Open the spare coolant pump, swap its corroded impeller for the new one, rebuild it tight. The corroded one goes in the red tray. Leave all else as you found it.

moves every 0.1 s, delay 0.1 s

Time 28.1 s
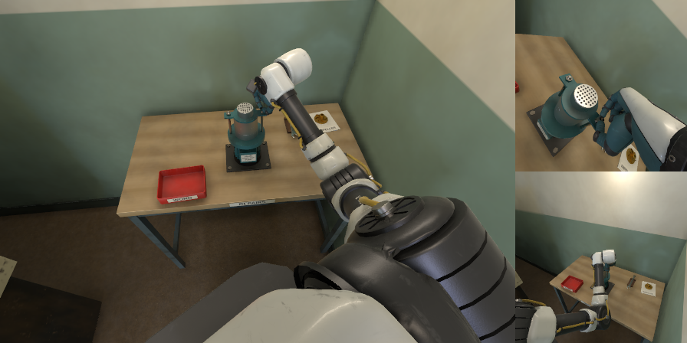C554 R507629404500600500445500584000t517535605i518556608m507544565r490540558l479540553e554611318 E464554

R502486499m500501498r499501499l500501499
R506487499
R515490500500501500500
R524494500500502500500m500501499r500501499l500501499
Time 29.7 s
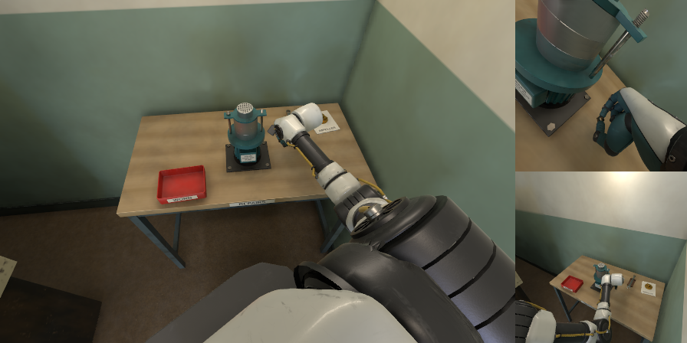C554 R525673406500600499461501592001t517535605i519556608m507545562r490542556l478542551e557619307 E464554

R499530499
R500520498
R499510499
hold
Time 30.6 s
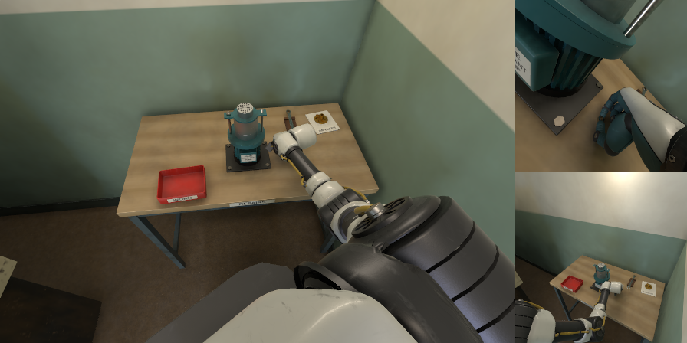C554 R525686406500600500463500593001t517535605i518557608m507545562r490542556l478542551e552620307 E464554

Rt500499500i500501500r500499500
Rt500496501i500503499r500499500
R500498499t499495501i499504499
Rt500492501i499509499m500499505r500500503l500498504
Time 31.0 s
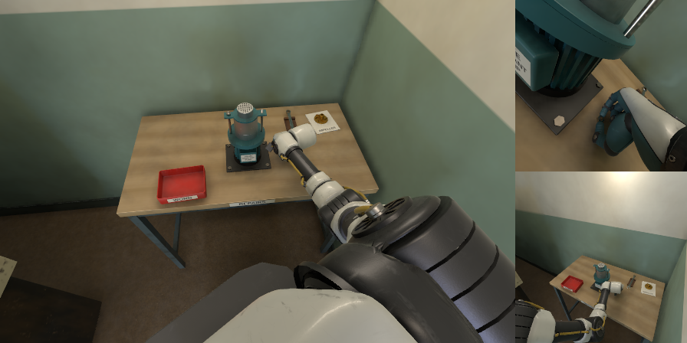C554 R525686406500600500463500593007t517531606i518560608m507545562r490542556l478542551e552620307 E464554

Rt500496500i499507500m500498507r500499504l500499503
Rt500499499m500498507r500499507l501498506
Rm500500506l501500503
R500493499t500503499i500498499m500500505r500500505l501499505
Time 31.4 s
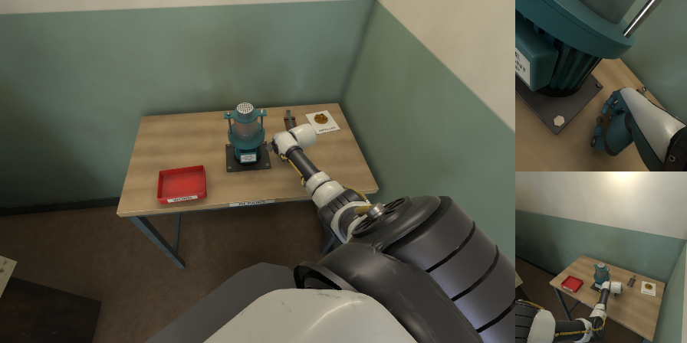C554 R525686406500600500463500593013t517527606i517567608m507543571r490540563l479540556e552620307 E464554

R500485499t501510497i502490496m500500501r500500501l500500502
R500473499t500503499i500497499m500500502r500500502l500499502
R499461499500501499500t501510496i501491496m500500499r500500499l500500499
R498450498500501498500t500499501i500499501m500500501r500500501l500500501
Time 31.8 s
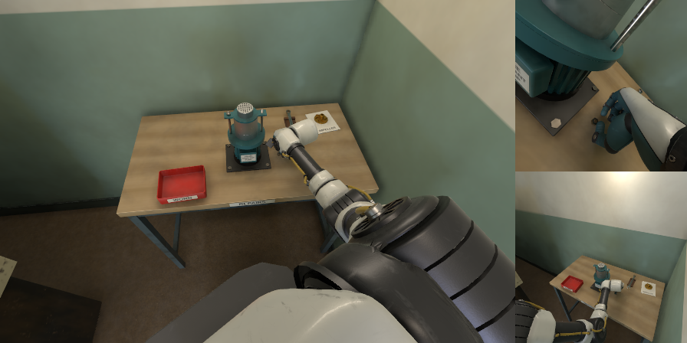C554 R525677406500600500463500593003t518534604i518560605m507543573r490540565l478539559e556620306 E464554

R497444498501501497500t501506498i501492498m500500498r500500498l501500499
R495441498501501496500t500494503i499505503m500500502r500500501l500500501
R494440498501502495500
R492439498502502495500l500500501
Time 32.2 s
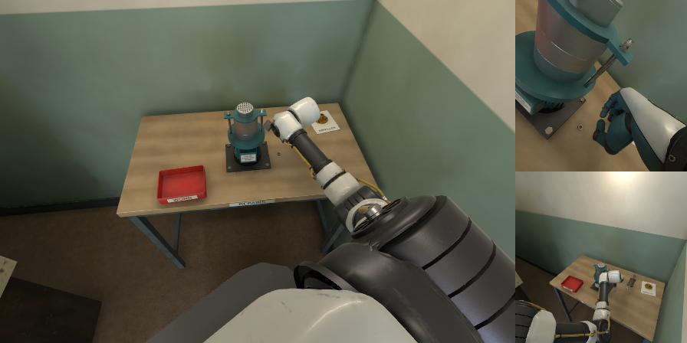C554 R524655405505600502465500594004t518533605i518560607m507543574r490540565l478539559e560617308 E464554

R489441498502502495500r500500501
R485442498501502495500
R481443498501502495500
R474448497501501495500
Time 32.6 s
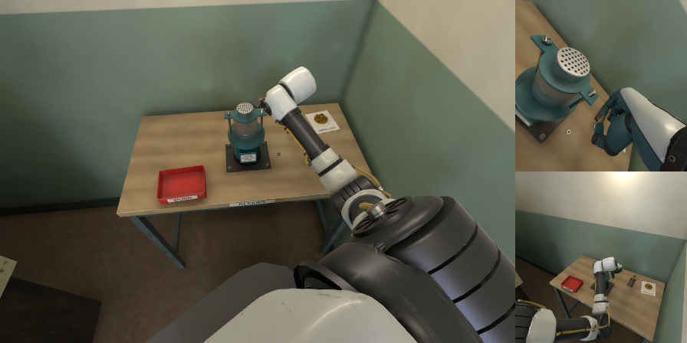C554 R519633405512599504468500595007t518531606i518563607m507543575r490540566l479539559e555615314 E464554

R465453496502501494500
R456465495502502494500
R447479494502502495500
R445491494501502495500
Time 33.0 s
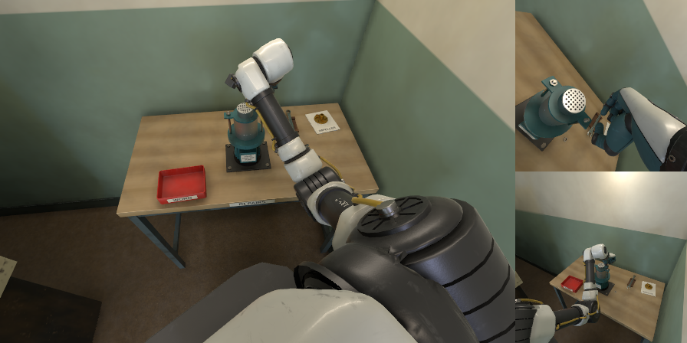C554 R504619404519598506470500595007t518531606i518563607m507543575r490540566l479539559e531614317 E464554

R449496494501501496500
R460500495501501497500
R471506496501500498500
R482515497501500498500
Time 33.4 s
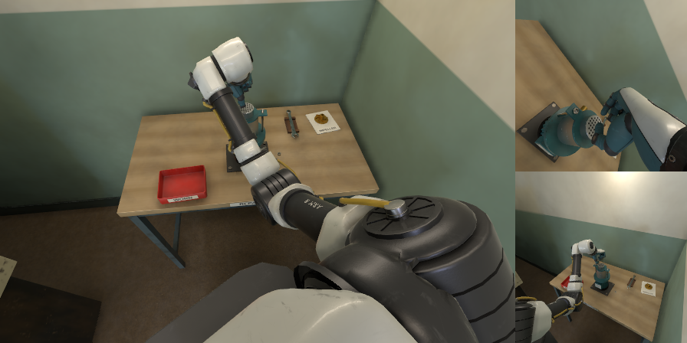C554 R488620402523597507471500596007t518531606i518563607m507543575r490540566l479539559e513612314 E464554

R491524498
R496525498500501499500
R498520498
R499510499
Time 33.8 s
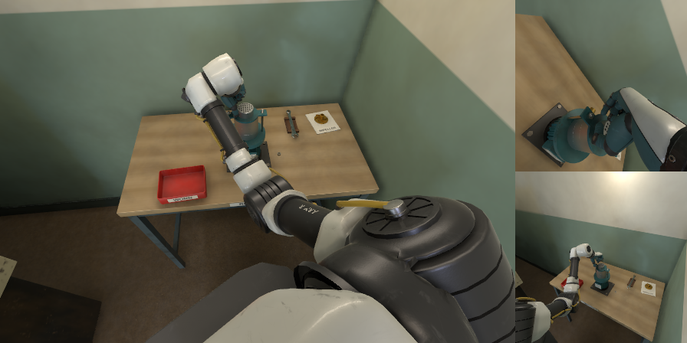C554 R485629402525597507472500596007t518531606i518563607m507543575r490540566l479539559e511614310 E464554

R500504498
hold
hold
R500498499
hold
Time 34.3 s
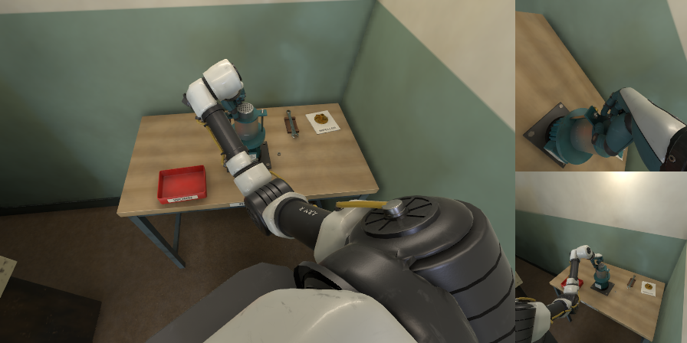C554 R485630402525597507472500596007t518531606i518563607m507543575r490540566l479539559e511615310 E464554

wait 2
R501498494
R500497489
R488498486
R477498490
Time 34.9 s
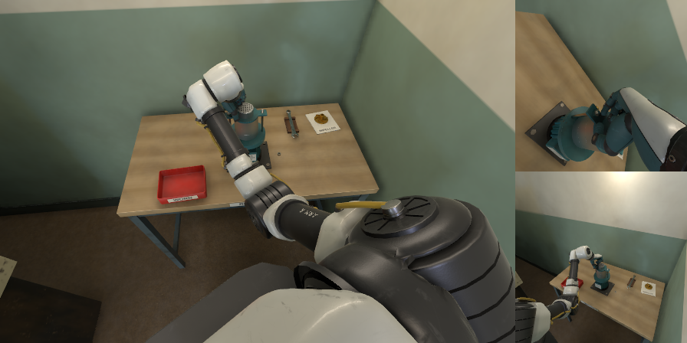C554 R484630399525597507472500596007t518531606i518563607m507543575r490540566l479539559e511616308 E464554

R476499500
R483500509
R505499514
R523498511
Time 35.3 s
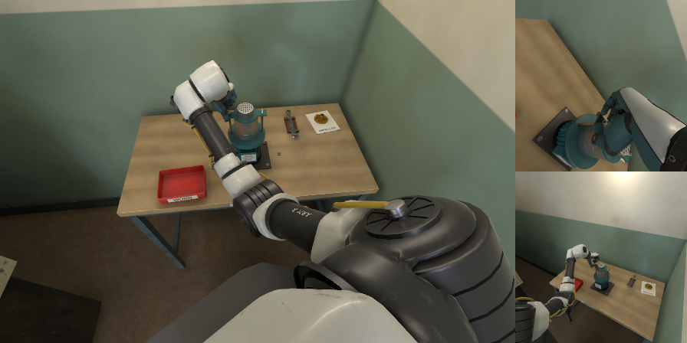C554 R479630402525597507472501596008t519530606i518563608m507543575r490540566l479539559e507613309 E464554

R525498498
R518498489t495502499
R494499484t497501499
R477498487t499501500
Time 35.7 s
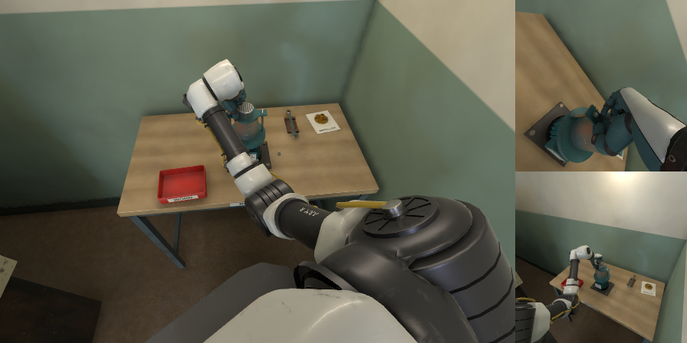C554 R484630399525597507472500596007t517531606i518563608m507543575r490540566l479539559e510616308 E464554

R474498499
R484499509500499500500
R506498514
R524498511
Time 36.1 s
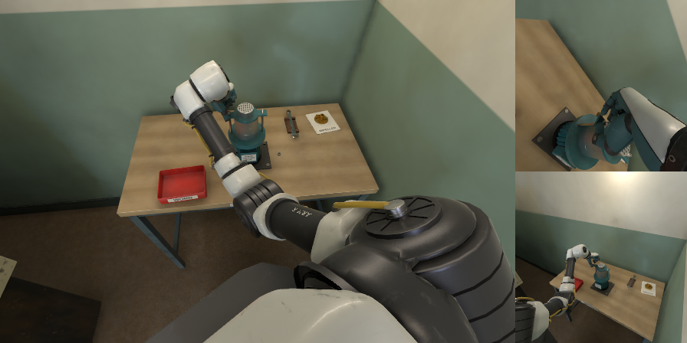C554 R479630402525597507471500596007t518531606i518563608m507543575r490540566l479539559e507613310 E464554

R526499498
R519500489
R496500485
R477498487
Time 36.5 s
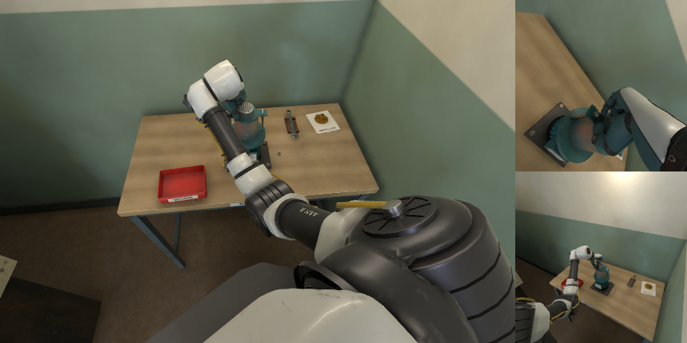C554 R484630399525597507471500596007t517531606i518563608m507543575r490540566l479539559e510616308 E464554

R474497498
R483498509
R506498514
R524498511
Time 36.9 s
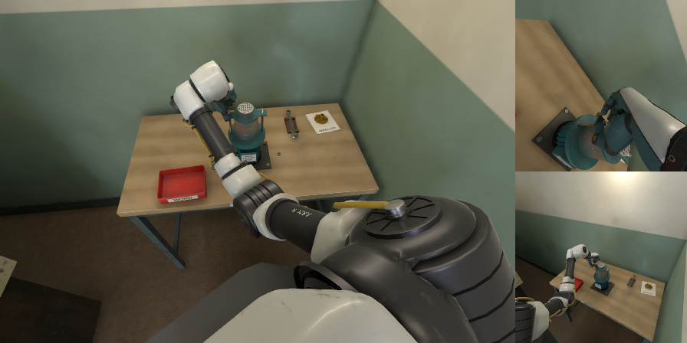C554 R479630402525597507471500596007t518531606i518563608m507543575r490540566l479539559e507613310 E464554

R526499498t499500500
R520500489
R497500485t495501499
R478498487t499501500
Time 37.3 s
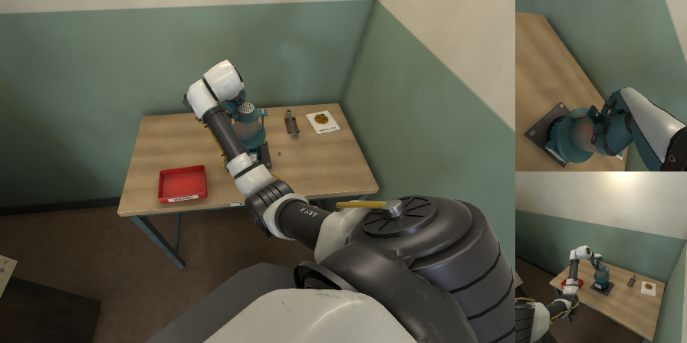C554 R484630400525597508471500596007t517531606i518563608m507543575r490540566l479539559e511616308 E464554

R474497498
R483499509t501500500
R505498514
R523498511
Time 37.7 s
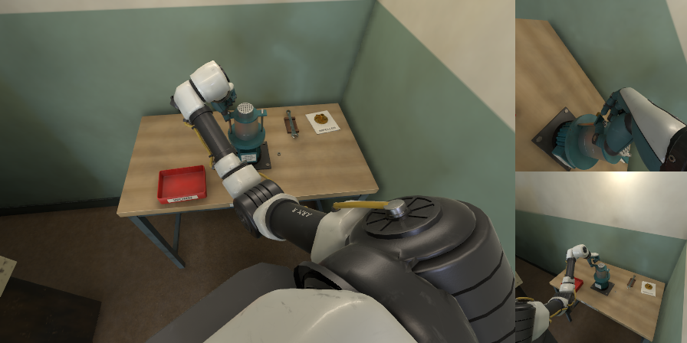C554 R479630402525597507471500596008t518530606i518563608m507543575r490540566l479539559e507613309 E464554

R526498498
R519499489
R495499484t497502500
R476498487
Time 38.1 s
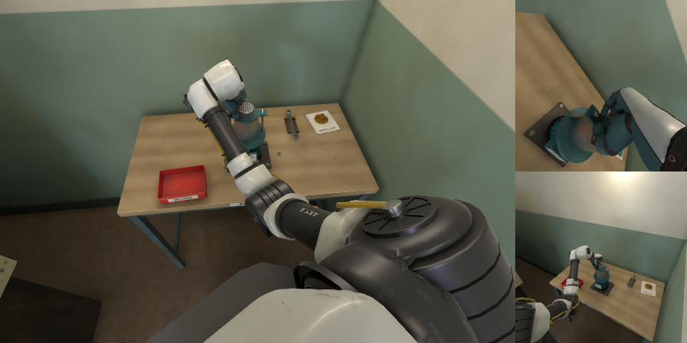C554 R484630399525597508471500596007t518531606i518563608m507543575r490540566l479539559e510616308 E464554

R474497498
R484499509
R507498514
R524498511
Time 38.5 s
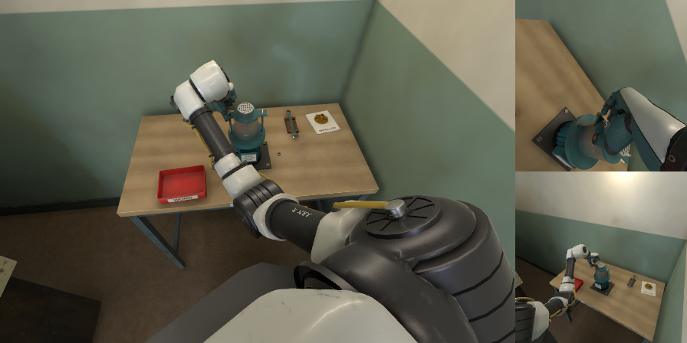C554 R479630402525597507471500596008t518531607i518563608m507543575r490540566l479539559e507613310 E464554

R525498498
R519500489
R495500484
R477498487
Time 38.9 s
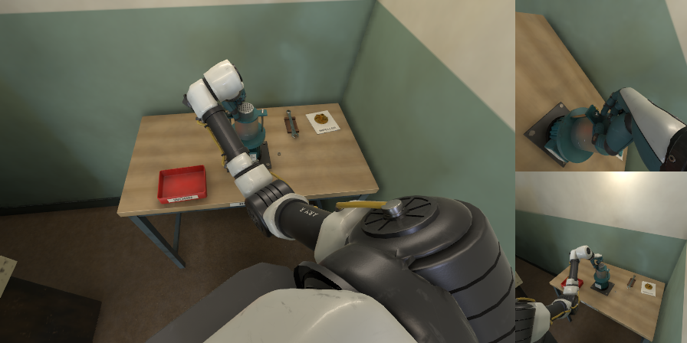C554 R484630399525597507471500596007t517531607i518563608m507543575r490540566l479539559e510616308 E464554

R474497499
R483499509
R506498514
R524498511
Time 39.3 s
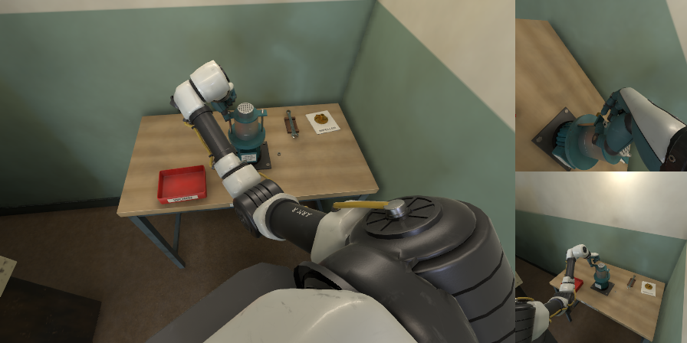C554 R479630402525597507471500596008t518530607i518563608m507543575r490540566l479539559e507613309 E464554

R526498498
R518498489
R494498484
R476498487
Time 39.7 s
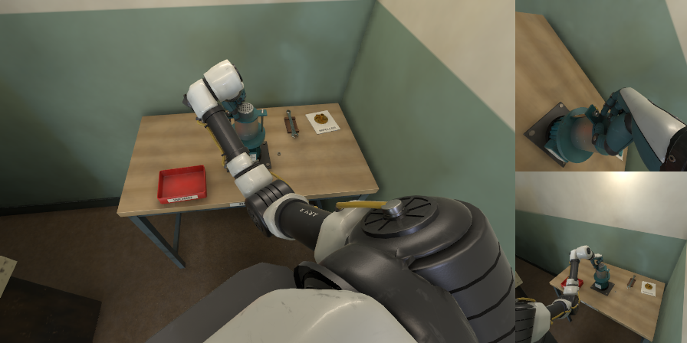C554 R484630399524597508471500596007t517531607i518563608m507543575r490540566l479539559e510616308 E464554

R474498498
R485499509
R507498514
R524498511
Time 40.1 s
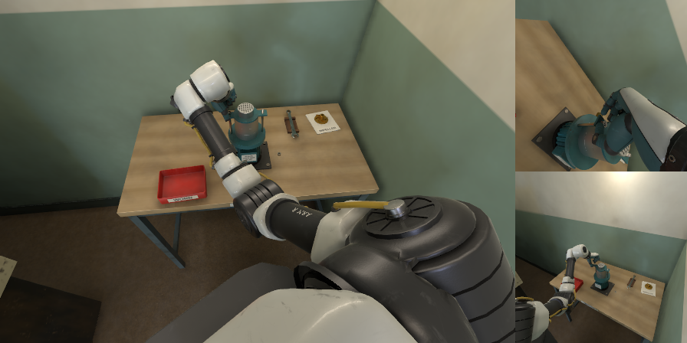C554 R479630402525597507471500596008t519531607i518563608m507543575r490540566l479539559e507613310 E464554

R525498498
R519499489
R496500485
R478499486
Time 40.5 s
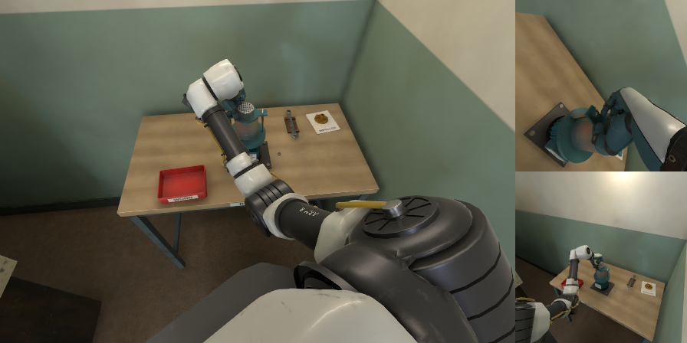C554 R484630399525597507471500596007t517531607i518563608m507543575r490540566l479539559e510616308 E464554

R477497490
hold
R497498496
hold
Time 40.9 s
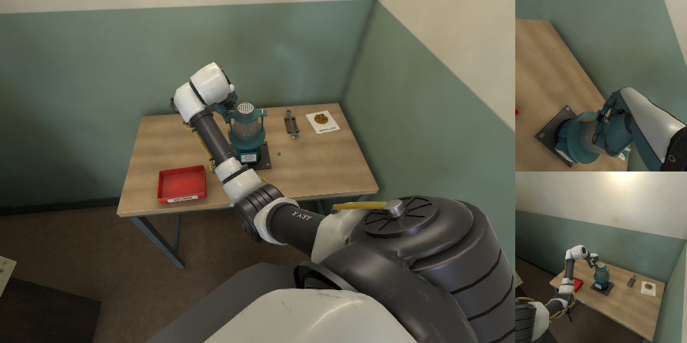C554 R479630397525597508471500596007t517531607i518563608m507543575r490540566l479539559e507615306 E464554

hold
hold
hold
R499498499
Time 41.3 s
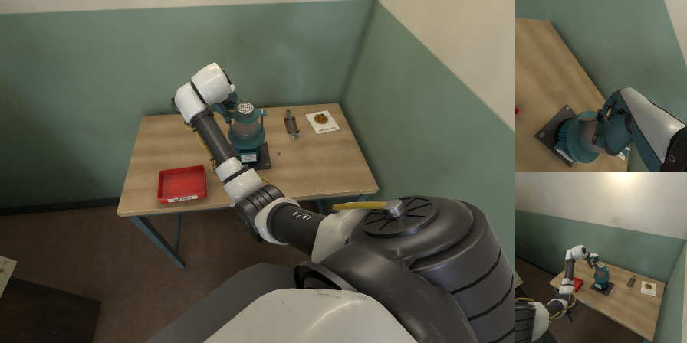C554 R479630397525597507471500596007t517531607i518563607m507543575r490540566l479539559e507615306 E464554

hold
hold
hold
R498498507
R498498515
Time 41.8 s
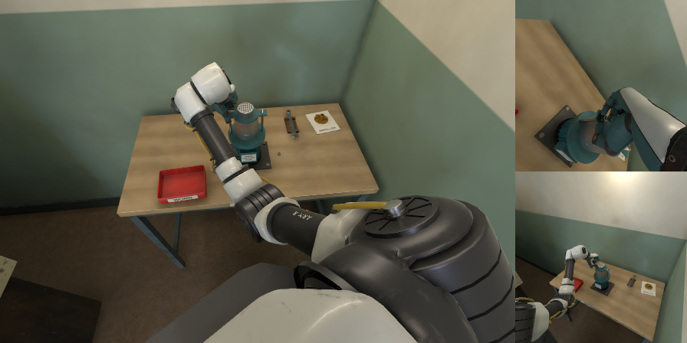C554 R479630398525597507471500596007t517531607i518563607m507543575r490540566l479539559e506615307 E464554

R509498517
R521499510
R524499498
R517499489t496504498
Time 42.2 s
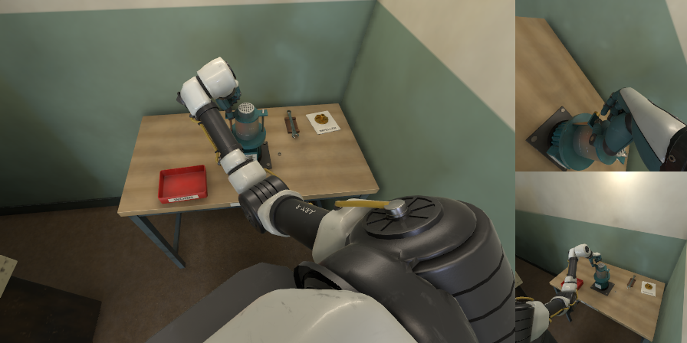C554 R485630403525597508471500596008t518530607i518563607m507543575r490540566l479539559e512614311 E464554

R494499483
R477498486t500500499
R475497498t501499500
R485498509
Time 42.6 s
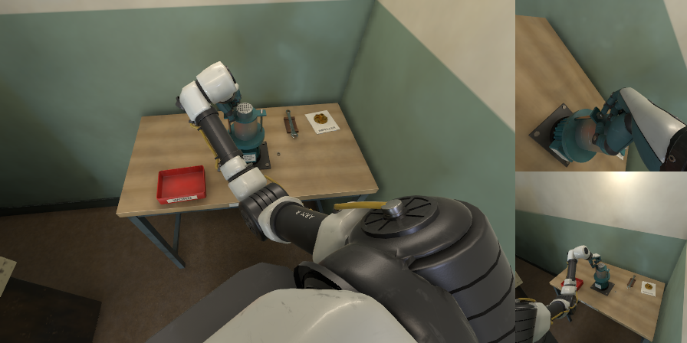C554 R479630399525597507471500596007t517531606i518564608m507543575r490540566l479539559e506615307 E464554

R506498514
R523498511
R525498498
R519499489
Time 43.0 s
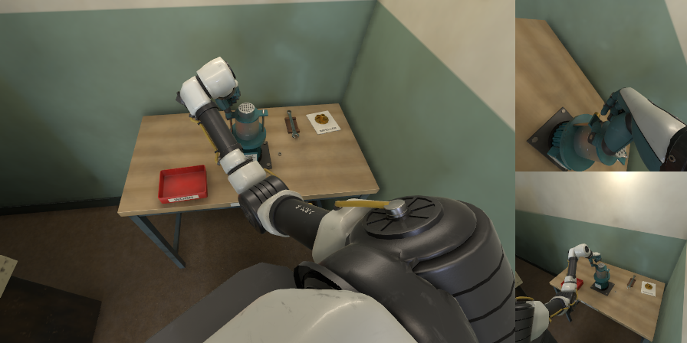C554 R485629403525597508471500596009t520530607i518563608m507543575r490540566l479539559e512614311 E464554

R496500485t496502499
R477499487t499501500
R474497499
R484498509
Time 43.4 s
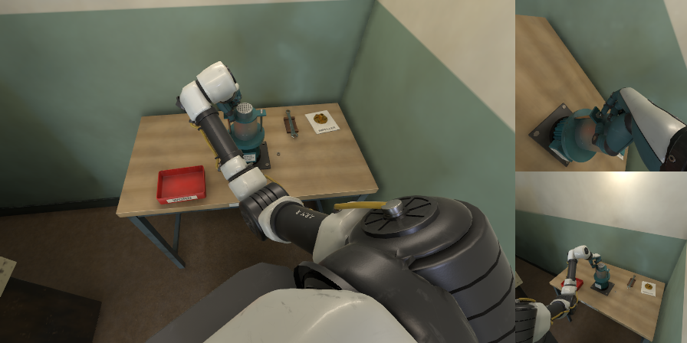C554 R479630399525597507471500596008t517531606i518564608m507543575r490540566l479539559e506614307 E464554

R507498514
R524498510
R526498498
R519499489
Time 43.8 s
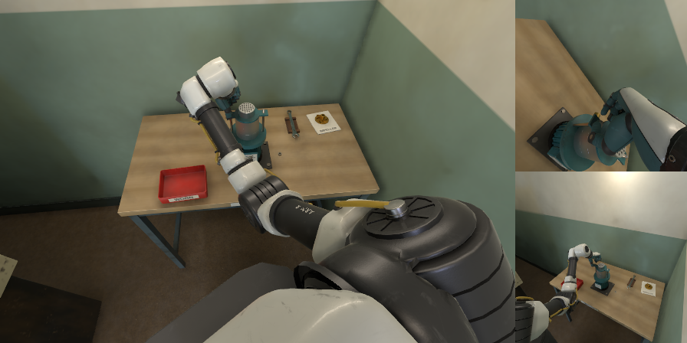C554 R485629403525597508471500596008t520530607i518563608m507543575r490540566l479539559e512614311 E464554

R496500485t496501499
R477498487t499500500
R474498498
R483498509
